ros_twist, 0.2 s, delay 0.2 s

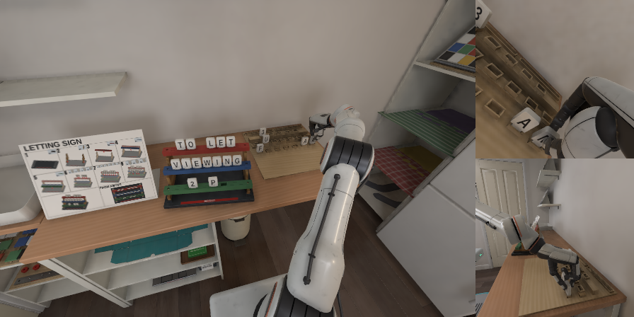R 775 -496 63, 17 -20 -96, 98 1 18, 0, tips 21 52 176, 23 80 178, 9 62 101, -14 57 89, -30 56 81. Base. Camera 24 134 678, 73 -18 -66, -23 -97 0

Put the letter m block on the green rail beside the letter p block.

twist: {linear: {x: 0.002, y: 0.001, z: 0.030}, angular: {x: 0.00, y: 0.00, z: 0.00}}
gripper: {position: 0.000}
thumb: {thumb_x: 0.000, thumb_y: 0.000, thumb_z: 0.000}
index: {index_x: 0.002, index_y: -0.005, index_z: -0.002}
middle: {middle_x: 0.000, middle_y: 0.001, middle_z: -0.012}
ring: {ring_x: 0.000, ring_y: 0.003, ring_z: -0.007}
little: {little_x: 0.000, little_y: 0.003, little_z: -0.008}
cmd_vel: {linear: {x: 0.000, y: 0.000}, angular: {z: 0.00}}
